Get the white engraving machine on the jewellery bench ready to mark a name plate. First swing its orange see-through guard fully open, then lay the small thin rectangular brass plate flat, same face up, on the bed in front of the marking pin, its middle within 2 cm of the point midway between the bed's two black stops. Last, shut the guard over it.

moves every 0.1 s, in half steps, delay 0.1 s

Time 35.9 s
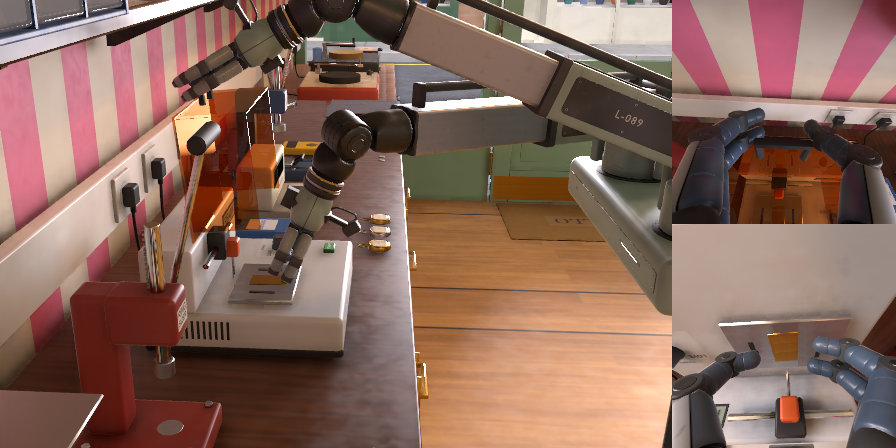C520 R482619526458591503493500400047t500468630i512535632m488531631e530563538 L448547527414550506507500600043t500531646i512471647m488471647e524525524

R599450539499500487500
R598454558500500483500
R585460574499500480500
R573466585499500478500
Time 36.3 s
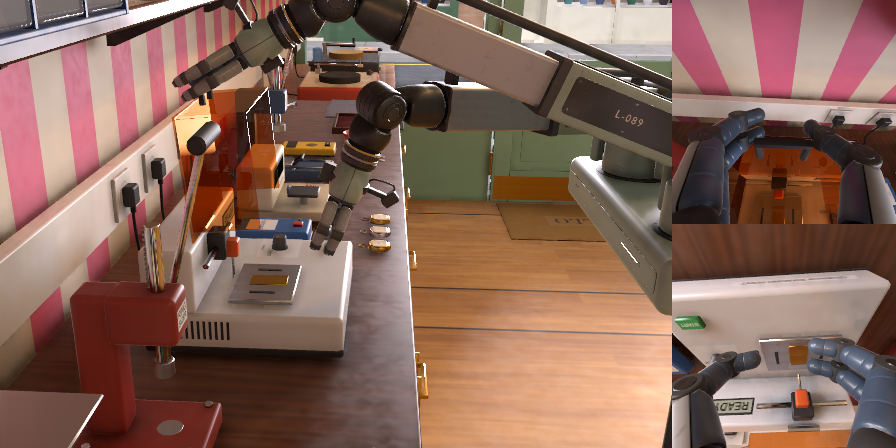C520 R499610533465594502493500400046t500468630i512531631m488531631e543555547 L448547527414550506507500600042t500530646i512471647m488471647e524525524

R561474589499500478500
R551478585499500480500
R547480579498500482500
R542480571500500483500
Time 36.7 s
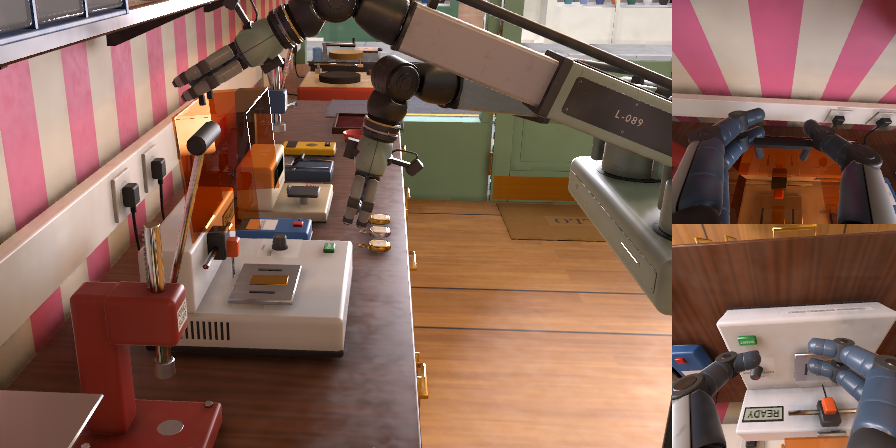C520 R510606549477597501493500400046t500468630i512531630m488531631e547550561 L448547527414550506507500600042t500530646i512471647m488471647e524525524

R538484563499500485500
R533484555500500487500
R529486549500500489500
R526488539500500489500
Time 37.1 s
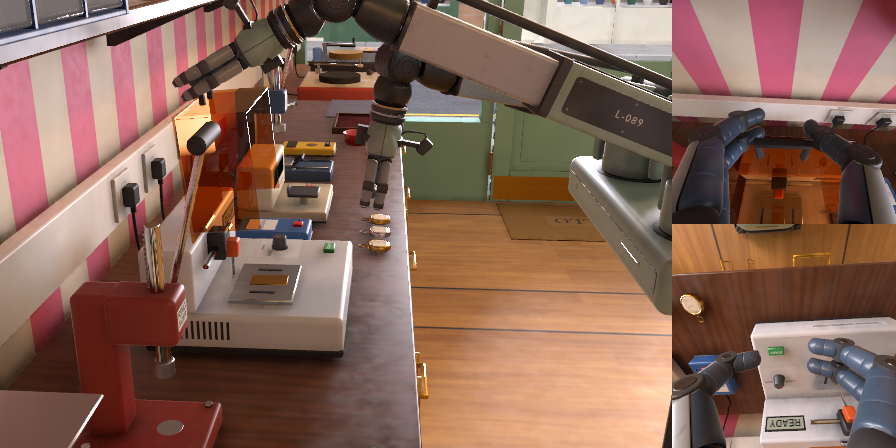C520 R517603560485599501493500400046t500468630i512531630m488531631e549548570 L448547527414550506507500600042t500530646i512471647m488471647e524525524

R519492530
hold
hold
hold
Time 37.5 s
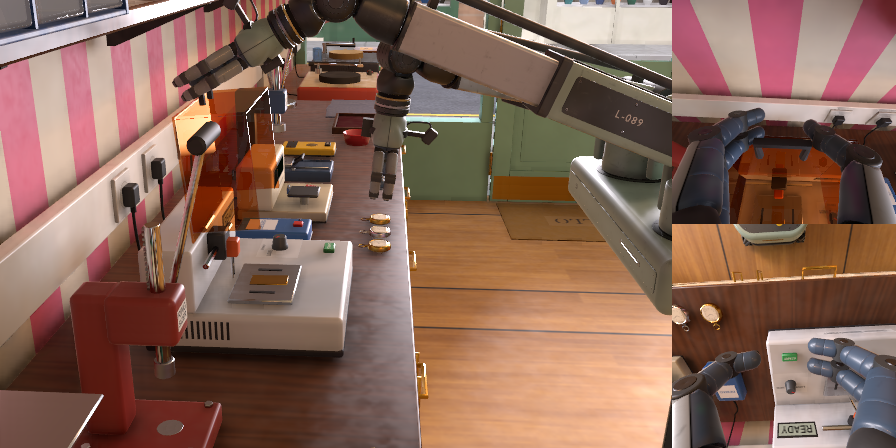C520 R520602565489599500493500400046t500468630i512531630m488531631e550547573 L448547527414550506507500600042t500530646i512471647m488471647e524525524

hold
hold
R502498501
hold
R504498501
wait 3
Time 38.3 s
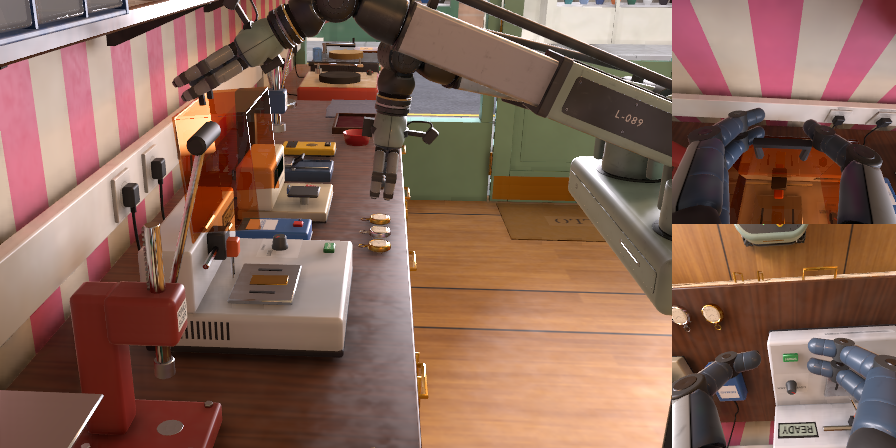C520 R521602565489599501493500400046t500468630i512531630m488531631e550547573 L448547527414550506507500600042t500530646i512471647m488471647e524525524

R500498500 L515498499499500497500
L533498497498500493500
L557500496499500487500
L575504494500500483500
